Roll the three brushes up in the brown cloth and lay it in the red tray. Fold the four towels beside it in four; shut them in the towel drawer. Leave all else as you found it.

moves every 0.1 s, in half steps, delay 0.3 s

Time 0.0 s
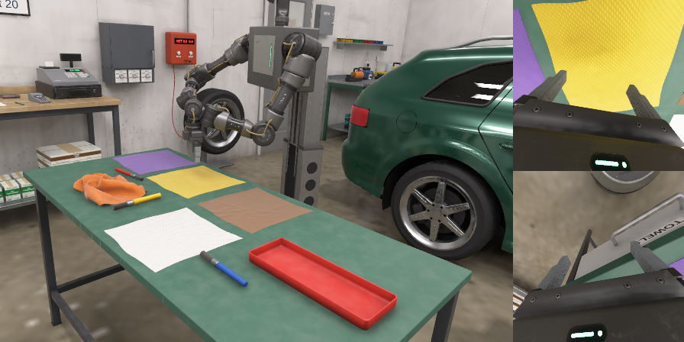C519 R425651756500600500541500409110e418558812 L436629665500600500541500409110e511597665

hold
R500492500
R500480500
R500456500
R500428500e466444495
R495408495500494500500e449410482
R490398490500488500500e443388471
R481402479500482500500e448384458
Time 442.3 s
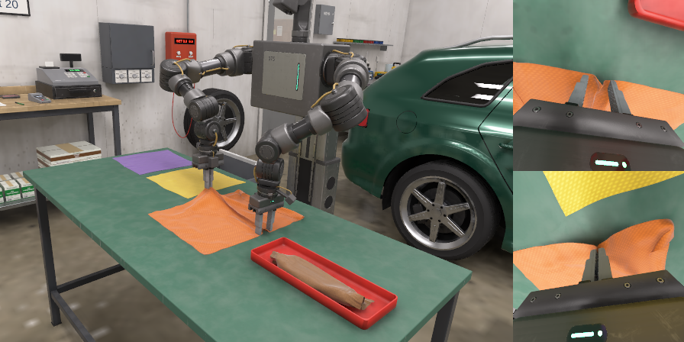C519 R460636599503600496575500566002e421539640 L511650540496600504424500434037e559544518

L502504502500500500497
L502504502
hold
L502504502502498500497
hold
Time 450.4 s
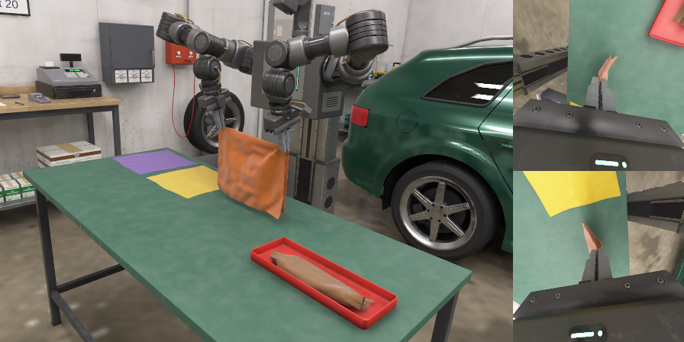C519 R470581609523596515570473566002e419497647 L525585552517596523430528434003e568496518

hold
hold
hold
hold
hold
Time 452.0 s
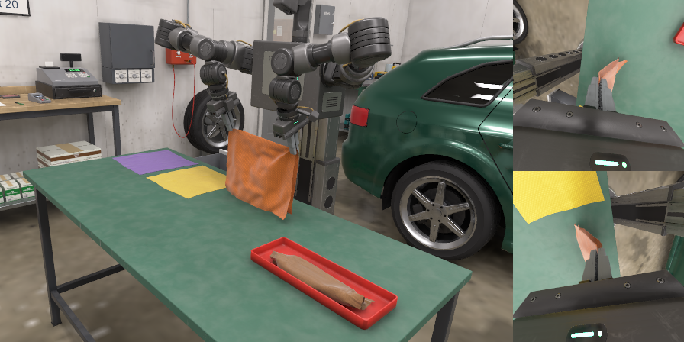C519 R480585619531593522567463564002e417504647 L535588561524593529433538436003e570501517

R482518481498500502500 L482520481497500503500
R459518464495500505500e505496497 L461518463495500505500
R449516454493500506500e504488499 L449516454495500505500
R446516450493500506500 L446516448495500505500
R446518450495500505500 L448516450495500505500
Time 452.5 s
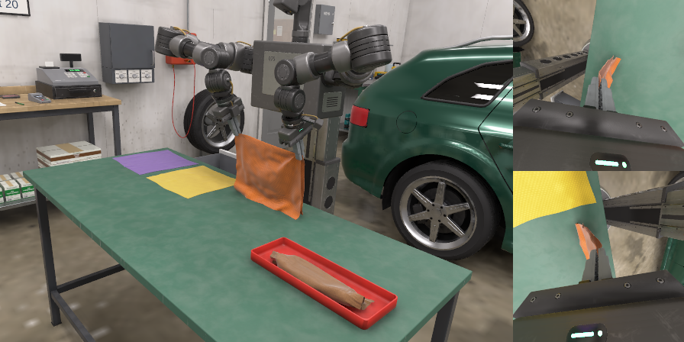C519 R483590621533591524567460563002e417509646 L538595564525592531433540437003e569505516

R451522453495500507500 L453520455495500505500
R459526460495500507500 L459524460495500505500
R464530465493500508500 L464530465493500506500
R464534467493500506500 L464534467493500508500e478512503
R467538468493500506500 L467538470493500508500
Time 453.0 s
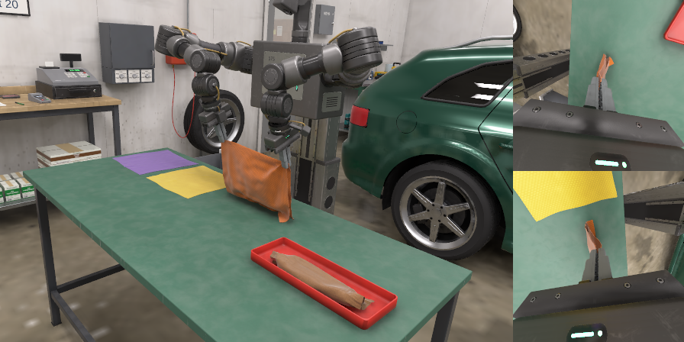C519 R471595610528594520568466565002e418509644 L525599552521594528432535436003e563507516

R467542468495500505500 L469540470493500506500
R467544468495500505500 L469542470493500506500
R469546468495500505500 L471544469495500505500
R469548468493500508500 L469546470495500507500
R469548472493500508500 L470546474495500505500
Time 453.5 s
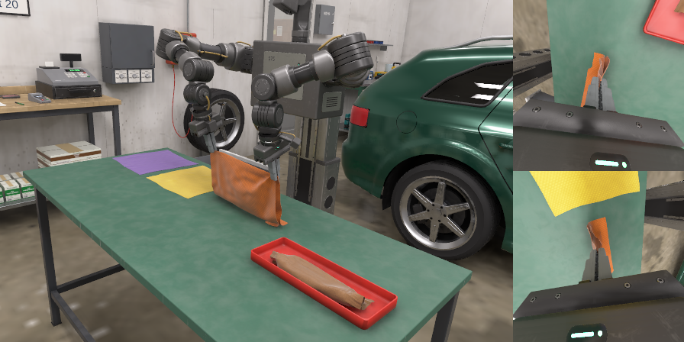C519 R463603603524596516569471566002e419512642 L518607545517596523430529434003e559511517

R469546472493500506500 L469544472493500506500
R469544472493500506500 L472542473493500506500
R467546470493500506500 L469542472493500508500
R469544470493500508500e515520484 L471542471493498508500
R469546470495500507500 L471544471493500508500
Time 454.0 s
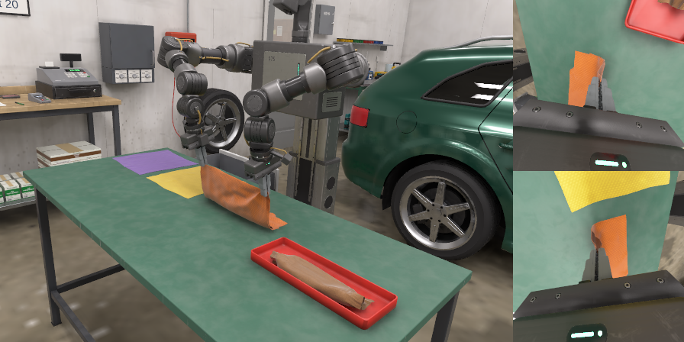C519 R455615595520597512571477567002e421519638 L510618538513597519429523433003e553518518

R471544469493500508500 L471544471493500506500
R469546472493500506500 L472544473495500505500
R470546474493500506500 L469542472493500508500
R469546472493500506500 L472542473493500508500e479522509
R471546471493500508500 L474542473493500508500e479526509
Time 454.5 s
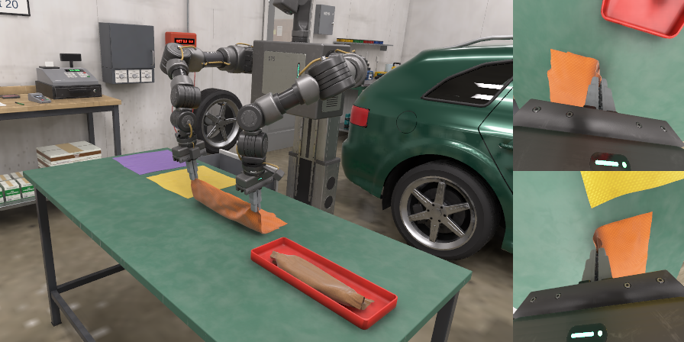C519 R448626588515599507571484568002e425525635 L503628531508599515428516432003e548525519

R471546471493500508500 L475542477495500505500e480528512
R472546473495502507500 L475540477493500506500
R472544475495500505500 L477536480493500506500
R475540477495500505500 L482530483495500507500
R482528483495500505500 L489524488497500505500
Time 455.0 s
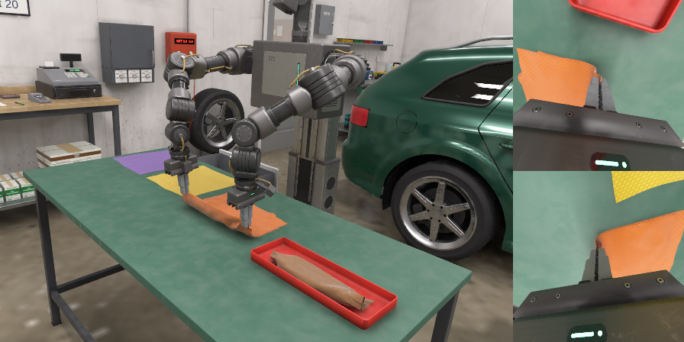C519 R441637581510599502572491569002e429534631 L496639525503599510428509432003e543532521

R489518488 L492514491497500503500
R495508495 L495506497
hold
R500500500498500500500 L500500500
hold
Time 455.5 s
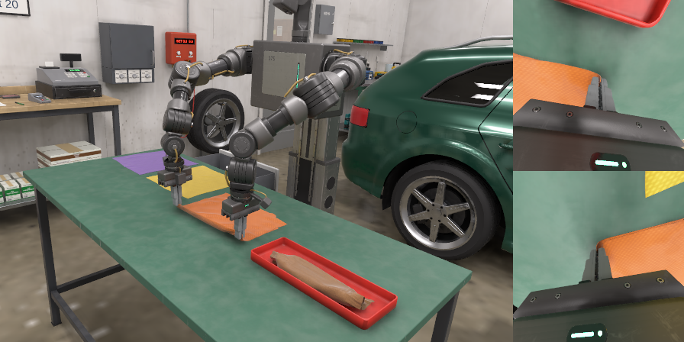C519 R435646576506600499572496569002e434541628 L492646521499600507427504431003e540537523

hold
hold
R498502500500500500518 L500500500500500500517
R496504499 L498502498
R495504495 L495502495
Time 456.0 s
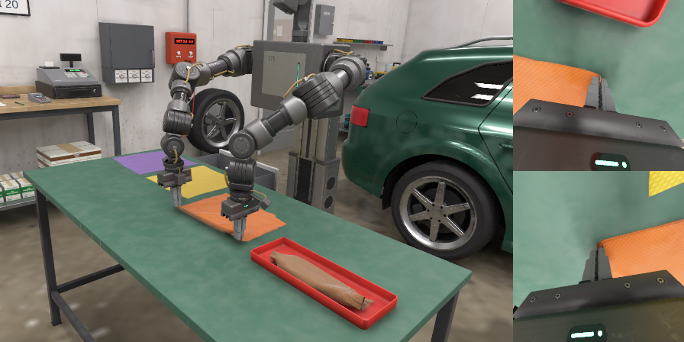C519 R435646576506600498572497569002e433541629 L492646521499600506427504431003e540537523

R494500493e505512497 L492500493
R492498491 L492500491
R490500492 L490500490
R487502486 L482500483498500502500
R482502483498500502500 L472500475e488516513
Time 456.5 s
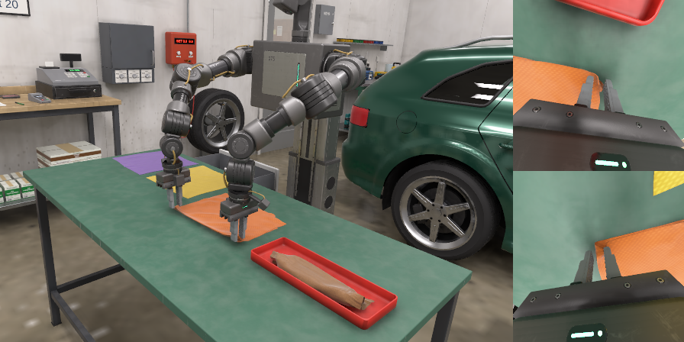C519 R434646575506600498572497569020e434543628 L491646520499600506427504432020e539538524

R480500482497500505500 L469500472497500503500
R482500483497500505500 L472500475497500503500
R487496486497500503500 L480496482497500505500
R492490490497500503504 L483490487495500505504
R496476491495500505500 L488476490495500505500
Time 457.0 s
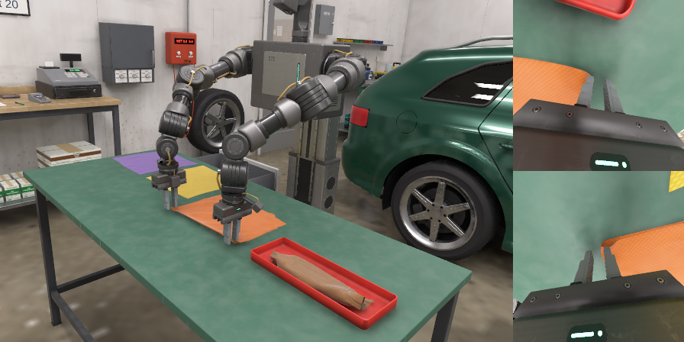C519 R430647571504600497572499569020e437545626 L486647515498600505427502431020e536540526

R503464493495498505503 L489464498495502505504
R515458505497486505500 L489460506498514502500
R531460520499472504500 L487462517500528500503
R543462528501464506500 L485464524500536498500
R543464530501462506505 L483466524500538500503
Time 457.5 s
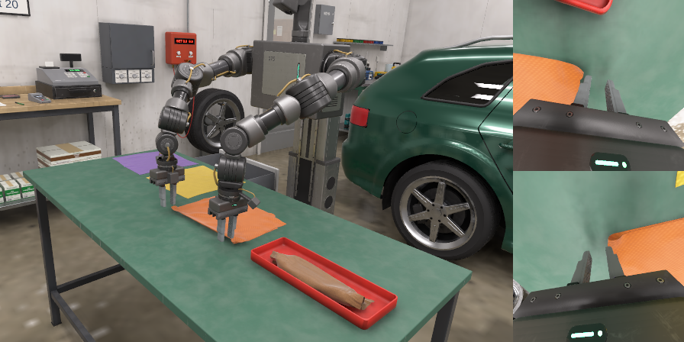C519 R430641569501600494570504571027e435540627 L482641513494600502425497434026e536537525

R547468527501462506500 L483470526502538500500
R548474524501462504500 L485476524502538500500
R552482522503462503500e505468493 L483484526502538498500
R552490522503460503500e510472490 L483492526502540498500
R554496523501462506500 L481496527502538500500e478500513
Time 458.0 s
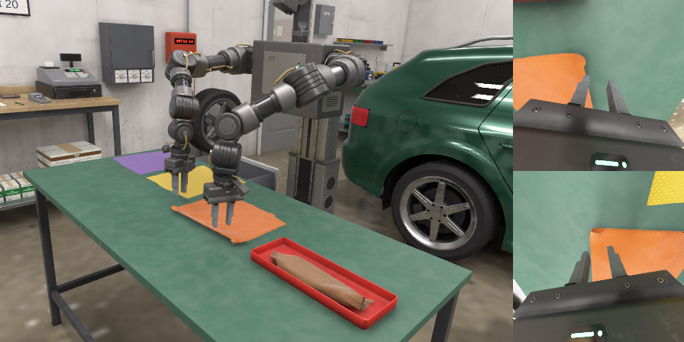C519 R439633575498600494548506588032e430531630 L478634518495600504410497457032e533531526

R556500523501462506503 L483500526500538500503
R560500520501462506500 L482500529500538500500
R561500518501462504500 L482500529500538498500
R563500517501462504500 L482500529502538498500
R565502517501462504500e521510483 L480500529502538500500
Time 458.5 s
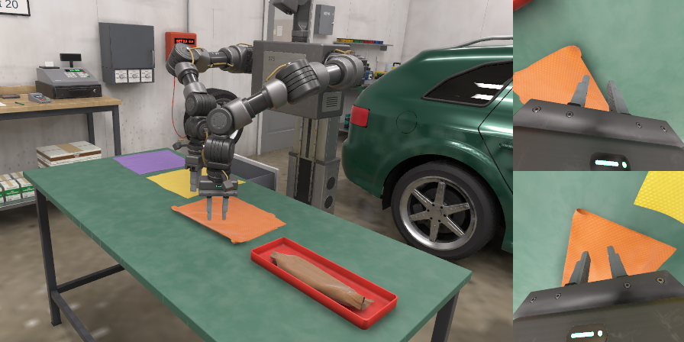C519 R452631580496600495517506598034e432525628 L474632524498600506401498488034e528529530

R567502514503462505500e528514480 L480500529502538500500e477510517
R568502512503462505500e530518479 L482502529500538500500e481512516
R572504511501462506500e534518476 L482504530500538500500e478512519
R574504511501462504500e535526480 L480502529500538500500e472500522
R576504510501462504500e539530479 L478502531502538498500e471506529
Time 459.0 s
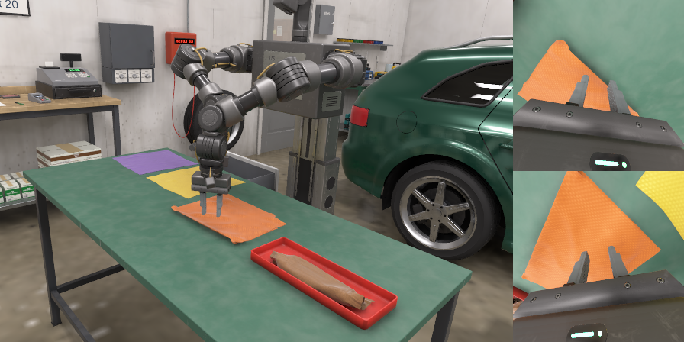C519 R468632584493600494485505599035e437525624 L469632531501600507402499520035e522529534

R576506510501462506503e542536479 L479504533502538498503e471514527
R579504507501462506500e552524474 L476502532502538500500
R581508505501462506500e558516473 L480506531500538500500
R579508504501464506500 L482506529500536500500
R572508503501468504500 L482506529500534500500e475512526
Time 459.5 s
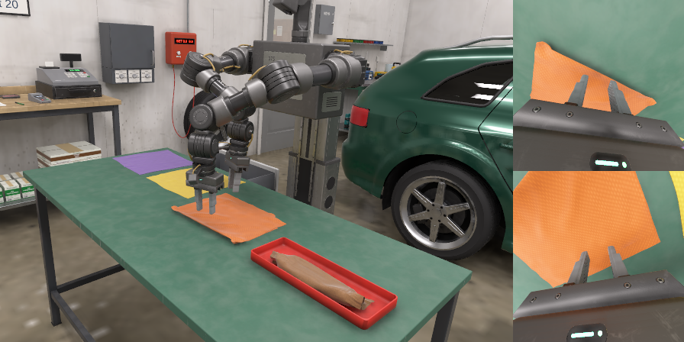C519 R488633586491599492451503587038e449532617 L464633540504600507415500553038e514531541

R554506503500476502500 L485504524500524500500e482512520
R533504503500486502500 L491504514500514498500e491510516
R516502501500492502500 L493500506500508500500
L498502502
hold
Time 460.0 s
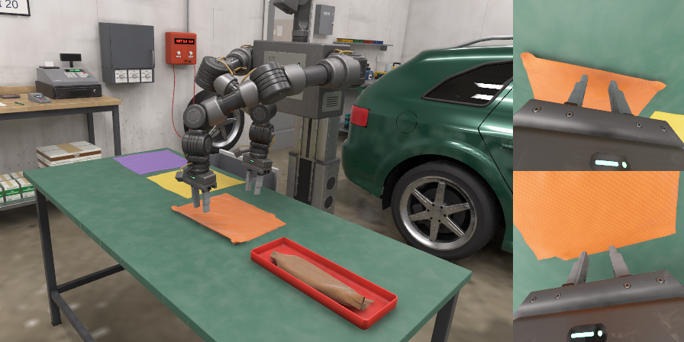C519 R503634587490599491432500573038e462534612 L460634545506600506430500572038e509533547

hold
hold
R500504500 L502502502
R498508500 L504508501502498498500
R498516500498498500500e493524506 L509516504
R496522499e490536508 L511522506502498498500
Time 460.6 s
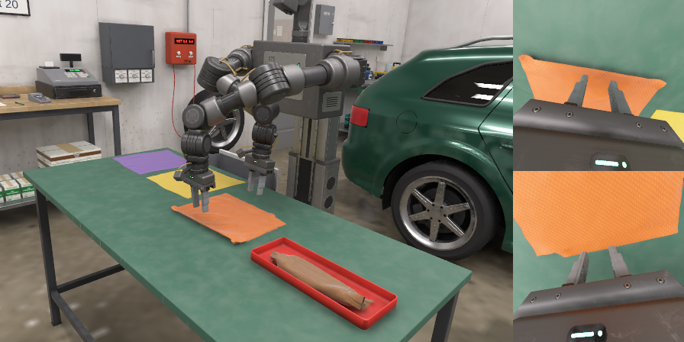C519 R503635587489599491431499572038e463534612 L460635546506600506432500573038e509533547

R494532501498498502500e492546510 L514530507502498498500
R494538499497498503500e498544509 L512536508502496498500
R496540499497496503500e498546511 L510538506502496500500
R498540498497496503500e497550513 L507540505502496500500
R498536500 L504536501
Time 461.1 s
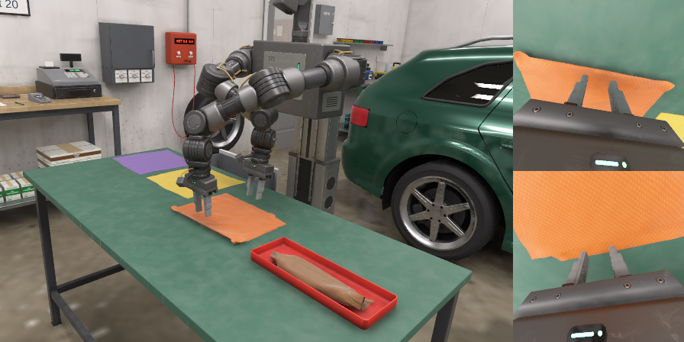C519 R503640587489599490430500571038e461540613 L462640547508599507430500572038e510536547

R500530500 L502532502
R500520500 L500522500
R502514502500500500497 L500516502500500500497e498524509
R502506500500500500496 L502508500500500500496
R502502500500500500508 L502502500500500500508
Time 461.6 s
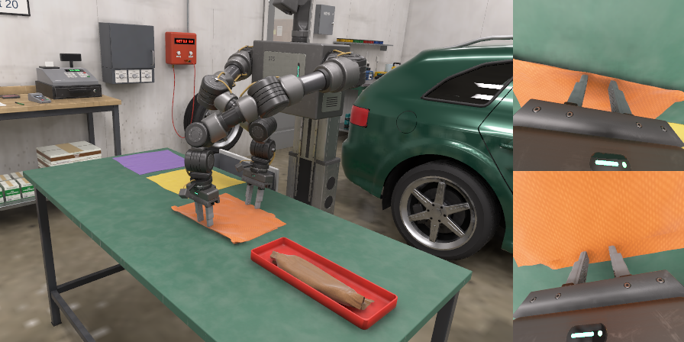C519 R502649587488598488429500570038e462551615 L464649547508599508429500570038e509544550

R502504500500500500497 L502502500502500500497
hold
R500502500
R500502500500500500497 L500502500500500498497
L502502500
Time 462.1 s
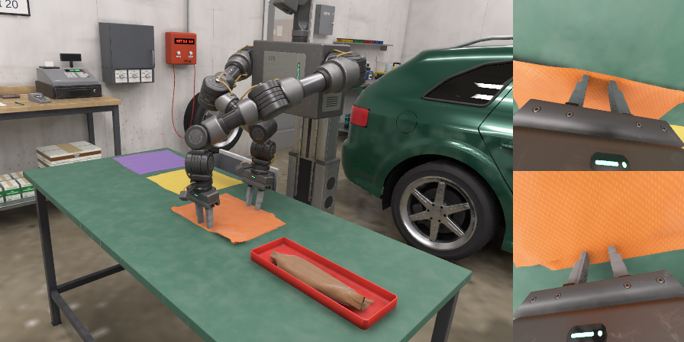C519 R502649587487598487429500570032e462551615 L464649547508599509429500570032e510546550

L502502500500500500497
R500504498
hold
hold
hold
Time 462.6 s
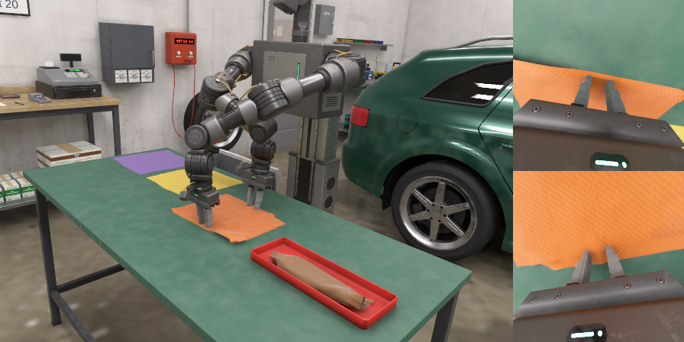C519 R502649587487598487429500570028e462551615 L464649547508599509429500570026e510546550

hold
L500502500500500500503
hold
hold
L500502500500500500497
hold
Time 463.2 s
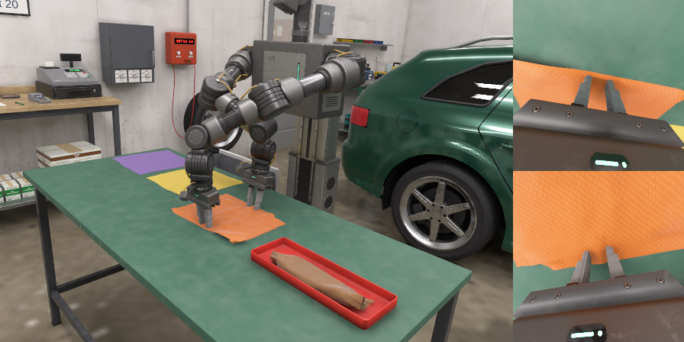C519 R502649586487598487429500570028e462551615 L464649547508599509429500570026e510546550

hold
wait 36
R500502500500500500497 L500502500500500500497
R502502498500500500496 L502502500500500500508
R502504498500500500508 L502502498
R502504498500500500497 L502502498500500500497
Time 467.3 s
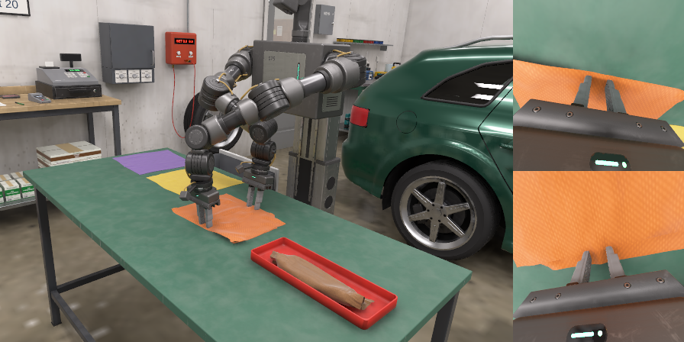C519 R502649586487598487429500570028e462551615 L464649547508599509429500570026e510546550

L502502498
R502502498 L503502497
L503502497502500498497
R503504497500500500497 L503502497
R503504497 L503502497500500500497
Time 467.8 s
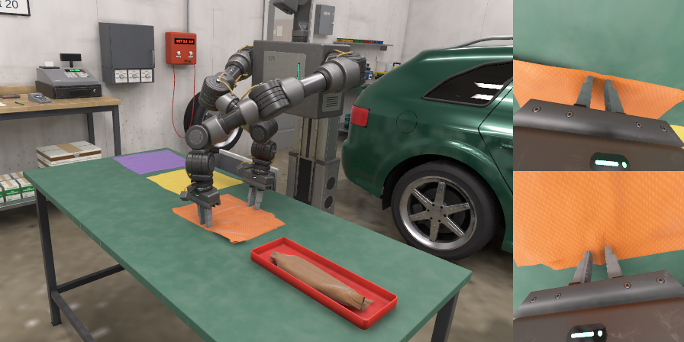C519 R503649586487598487429500570021e463551615 L464649547508599508429500570021e510546550

R503504497500500498497
L502502498500500500497
R502504500502500500497
L500502500500500500497
R500504502500500500497
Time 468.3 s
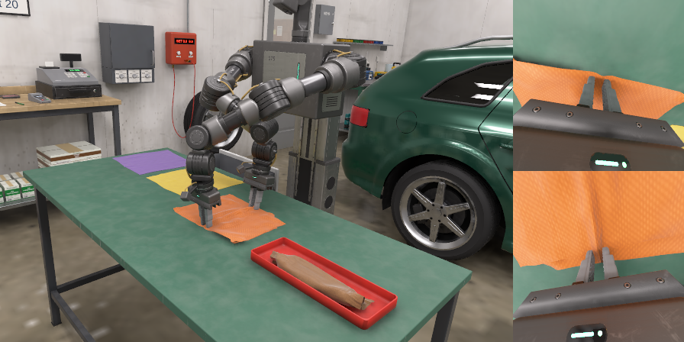C519 R503649585488598487429500570016e464551615 L465649547508599509429500570013e510546549

L500502500500500500497
R500504502500500498497
L500502500500500500497
hold
R500504500 L500502500
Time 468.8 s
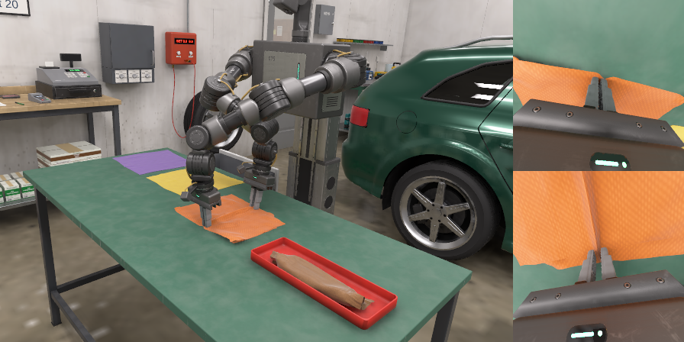C519 R503649585487598487428500570007e464551615 L465649546509599508429500570003e510546549

L500502500500500500506
L500500500
L500496500500500500509
L500488500
L500480502500500500518
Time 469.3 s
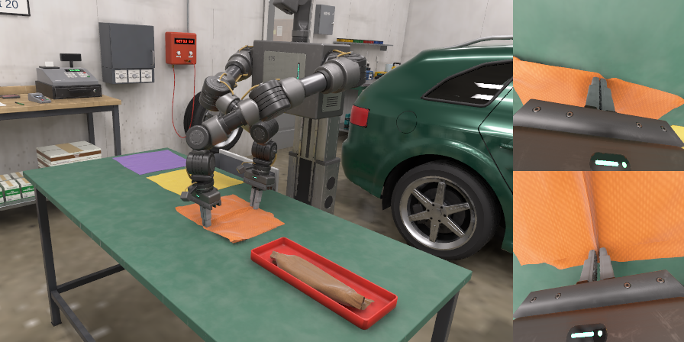C519 R503649585488598487428500570007e463551615 L465649546508599508429500570002e510546549

L501480506497500503500
L502482510493500506520
L505488513491500508500
L505492513492500510500
L504502511
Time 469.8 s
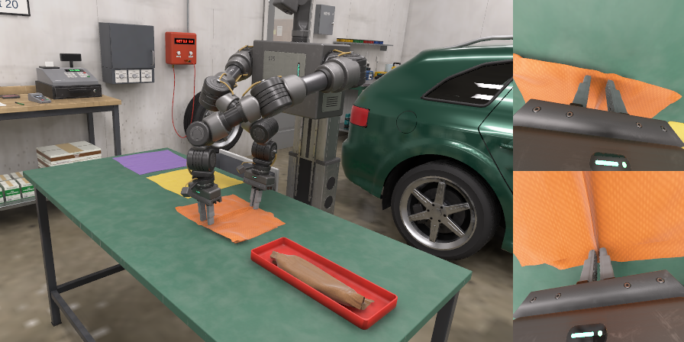C519 R503649585488598487428500570007e463551615 L465646548507600506429501570042e512542546

L501510506
L500518502
L500518502
L500518502
L500516500
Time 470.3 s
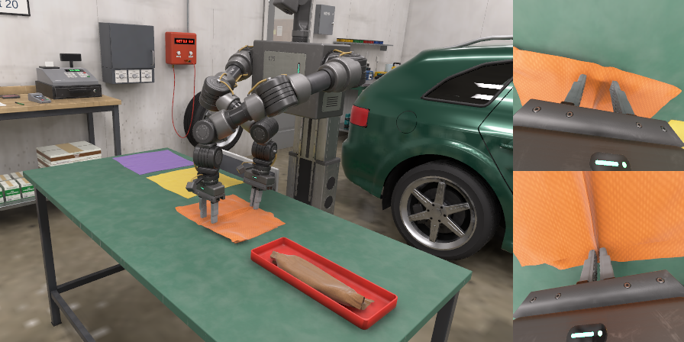C519 R503649585488598487428500570007e463551615 L466646550502600502429500570044e515541543

L500512500
L500508500
hold
L500504500500500500497
hold
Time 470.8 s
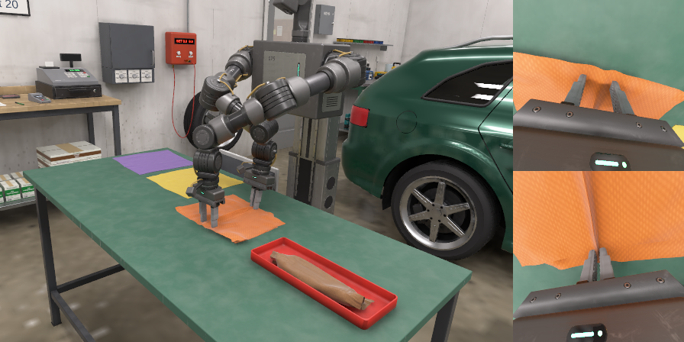C519 R503649585488598487428500570007e463551615 L466650550502600502429500570044e514544544

hold
L500504500500500500497
hold
hold
L500504500500500500497
hold
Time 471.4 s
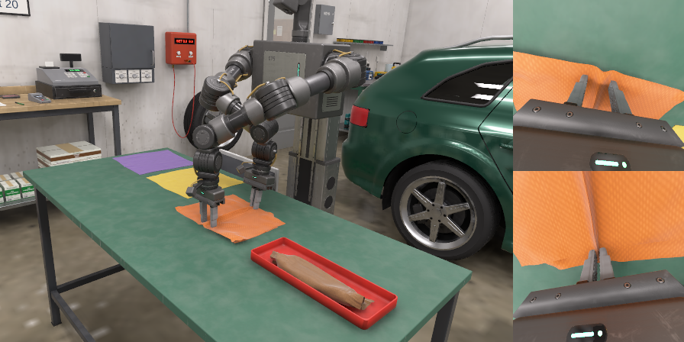C519 R503649585488598487428500570007e463551615 L466650550502600502429500570039e515544544

L500504500502500500497
hold
hold
hold
L498504500500500500497
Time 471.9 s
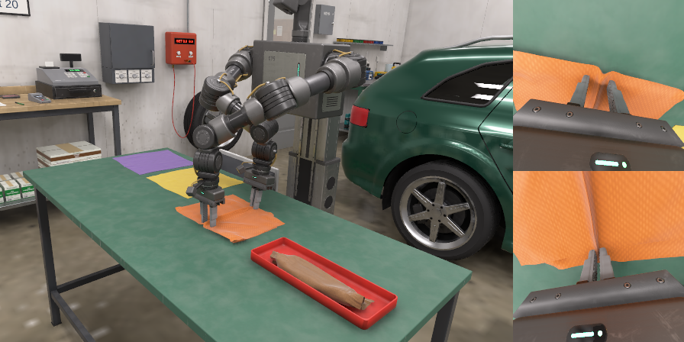C519 R503649585488598487428500570007e463551615 L466650550502600503429500570033e515544544

L498504502500500500496
hold
L498504502500500500497
hold
L498504500500500500497
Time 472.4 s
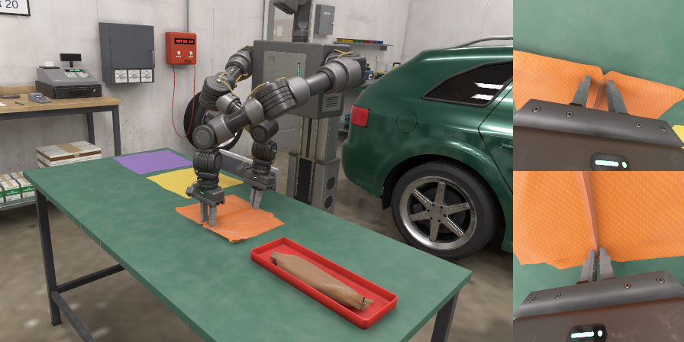C519 R503649585488598487428500570007e463551615 L466650550502600502429500570029e514544544

L500504500500500500490
L500504500
L500504500502500500509
hold
hold
